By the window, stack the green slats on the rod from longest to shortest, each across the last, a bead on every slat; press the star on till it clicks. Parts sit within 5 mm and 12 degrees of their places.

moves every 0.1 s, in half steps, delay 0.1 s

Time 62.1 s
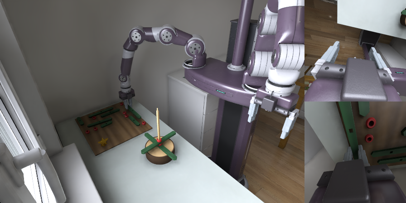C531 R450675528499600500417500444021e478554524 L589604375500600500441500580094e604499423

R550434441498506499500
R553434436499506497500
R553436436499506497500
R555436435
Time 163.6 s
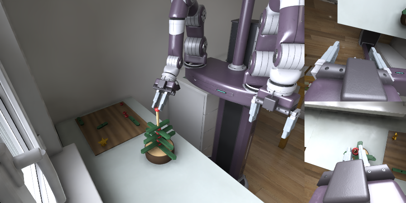C531 R499622430462569439415500553022e528516477 L589604375500600500441500580094e604499423

R502572505
R502560505
R502542505
R502524505
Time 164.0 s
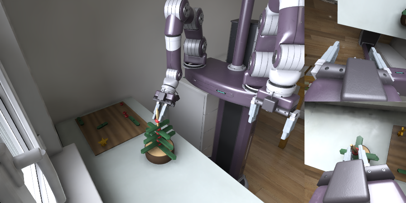C531 R499636430462570440415500553022e523527469 L589604375500600500441500580094e604499423

R502512505500500500514
R502506505
hold
hold
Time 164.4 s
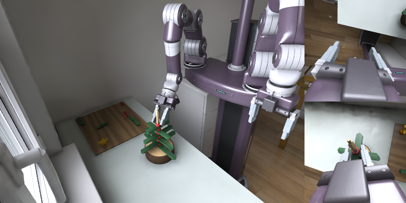C531 R499639430462570440415500553036e523529468 L589604375500600500441500580094e604499422

hold
hold
R507490511
R511482525
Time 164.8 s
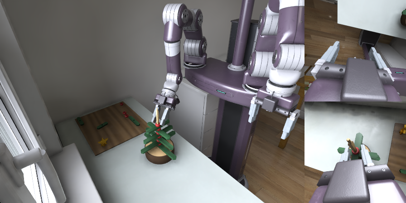C531 R499638431462571440415500553036e523528468 L589604375500600500441500580094e604499422

R508480539505500503500e500474516 Le500502500
R496484548513496505500
R474496550522492510500
R456512549527490513500
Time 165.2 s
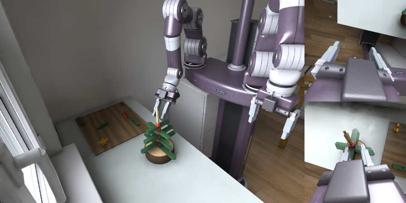C531 R498635440461574445414492550036e522523473 L589604375500600500441500580094e604499423

R446522547532488513500
R441524543534488510500
R442526541533486507500
R443528544531484506500
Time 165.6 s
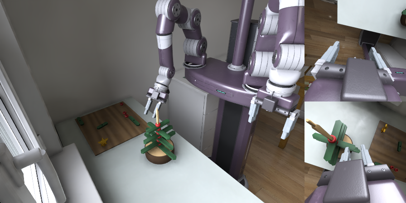C531 R486641449460582459410475537036e514524477 L589604375500600500441500580094e604499423

R445528545531482506500
R450528548530480503500
R454530550530480501500
R458534550529478498500
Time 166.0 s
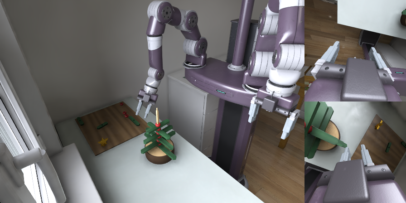C531 R475647459464589472407468517036e505527481 L589604375500600500441500580094e604499423

R462534552529476498500
R467536555527476497500
R472538558525476493500
R474540559523474492500
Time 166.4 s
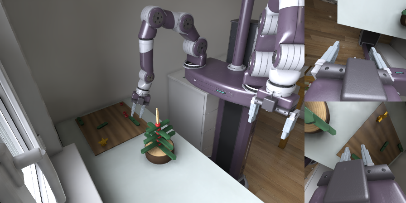C531 R468655470472595484405470493036e497533486 L589604375500600500441500580094e604499423

R477542561521472491500
R482544564520472488500
R484544565519472488500
R485542563516472488500
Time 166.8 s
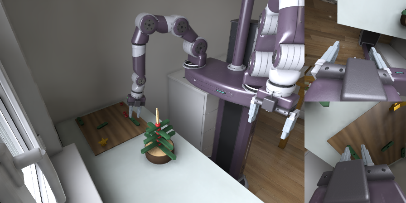C531 R464665483483598493407481469036e489541492 L589604375500600500441500580094e604499423

R488534550511478488500e461530524 Le500502500
R488522537508484491500
R488518533506486494500
R488518533504488493500
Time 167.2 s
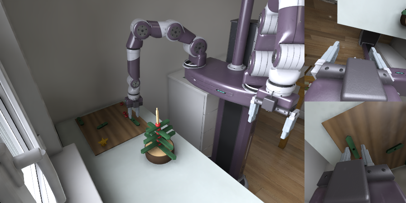C531 R461672492491600498412492454036e483546497 L589604375500600500441500580094e604499423

R488520534503486490500
R486522538504482489500
R488520534503482490500
R490512526501488494500
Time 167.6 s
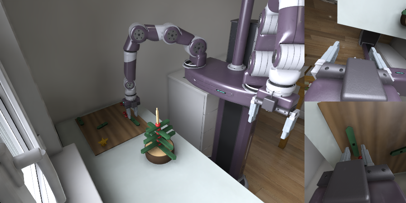C531 R458677499499600500417499444036e479552502 L589604375500600500441500580094e604499423

R494504515501494498500
R500500504
R502498501500500500500
hold
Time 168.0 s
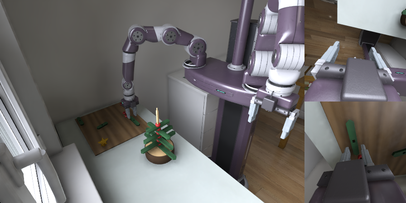C531 R457677501500600500418500442036e478553504 L589604375500600500441500580094e604499423

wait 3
Re491500495
Re491500495
R503498499
Re492496493
R503498499
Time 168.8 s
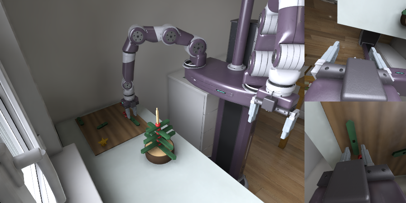C531 R457677500500600500418500443036e478553504 L589604375500600500441500580094e604499423

hold
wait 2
R503498499500504500500
R503498499500510500500
R504498498500518500500
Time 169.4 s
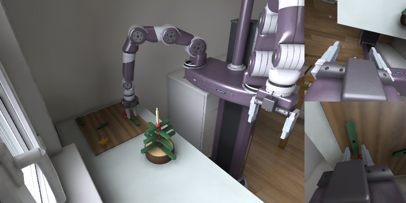C531 R458677500500600500416500445036e478553503 L589604375500600500441500580094e604499423

R505498496500524500500
R505498496500530500500
R506498494500536500500
R507500495500538500500
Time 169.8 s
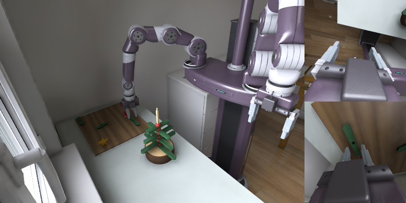C531 R458677499500600500406500465036e478553502 L589604375500600500441500580094e604499423

R507500495500538500500
R506498494500538500500
R505496496500538500500
R505498496500538500500
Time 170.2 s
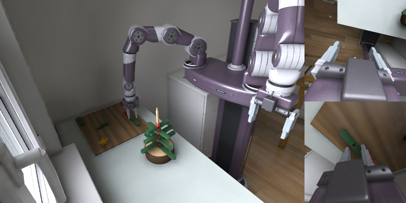C531 R459677498500600500400500494036e479553501 L589604375500600500441500580094e604499423

R506498494500538500500
R507498495499536502500
R507498495499536502500
R506500494498538499500
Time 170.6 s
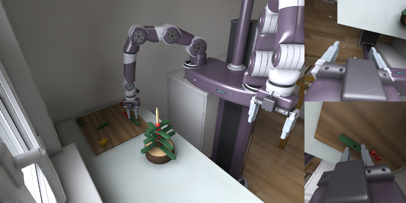C531 R461677496500600500403500525036e479552500 L589604375500600500441500580094e604499423

R506498494498538499500
R506498494500536500500
R507498495500536500500
R506498497500538500500
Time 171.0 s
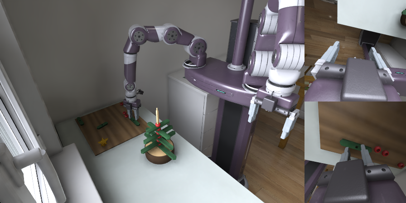C531 R461677495500600500413500548036e479552499 L589604375500600500441500580094e604499423

R505498496500538500500
R506498494500536500500
R506498494500536500500
R506498494500538500500
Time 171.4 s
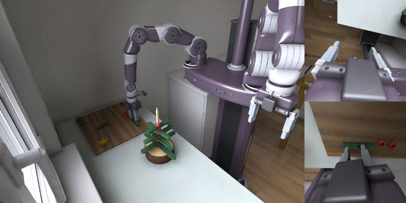C531 R462677494500600500430500571036e480552498 L589604375500600500441500580094e604499423

R506498494498538499500
R505498496498538499500
R506498497500536500500
R507498495500536500500
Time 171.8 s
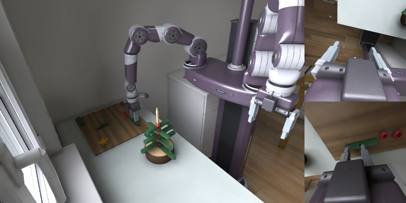C531 R463677493500600500453500588036e480552497 L589604375500600500441500580094e604499423

R506498494499538502500
R506500494500538500500
R507500495500538500500
R507498495500536500500
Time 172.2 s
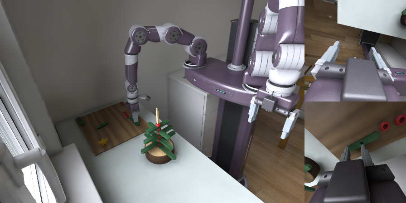C531 R464677491500600500483500599036e481552496 L589604375500600500441500580094e604499423

R507498495500536500500
R506498494498538499500
R505498496498538499500
R505498496500538500500
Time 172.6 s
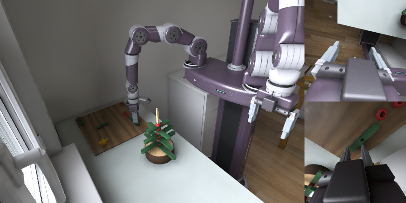C531 R465677490500600500508500600036e481552495 L589604375500600500441500580094e604499423

R507500495500536500500
R507498495499536502500
R506498494499538502500
R505498496500538500500
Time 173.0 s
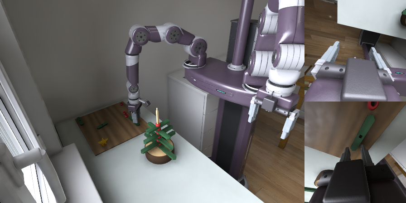C531 R466677489500600500536500593036e482551494 L589604375500600500441500580094e604499423

R505498496500538500500
R506498494500536500500
R506498494500536500500
R506498494500538500500
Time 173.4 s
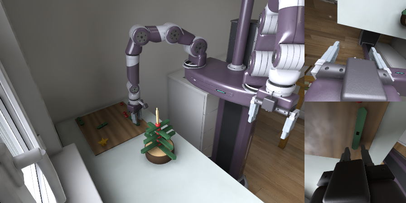C531 R467677488500600500563500577036e482551492 L589604375500600500441500580094e604499423

R505498496498538499500
R505498496498532499500
R505498496499526502500
R504500498499518502500
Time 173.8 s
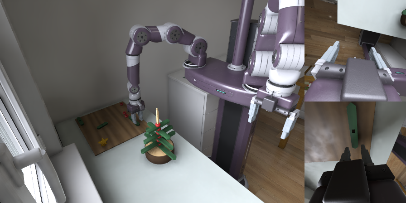C531 R468677486500600500579500561036e482551491 L589604375500600500441500580094e604499423

R503500499500512500500
hold
R502498501
hold
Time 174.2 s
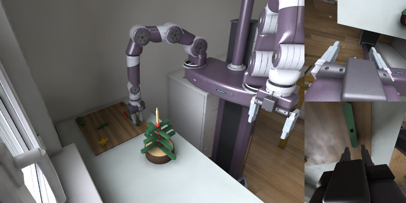C531 R468677486500600500581500558036e482551491 L589604375500600500441500580094e604499423

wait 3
R502498501
hold
hold
R500506500
R499516502
R499524502
R501526503
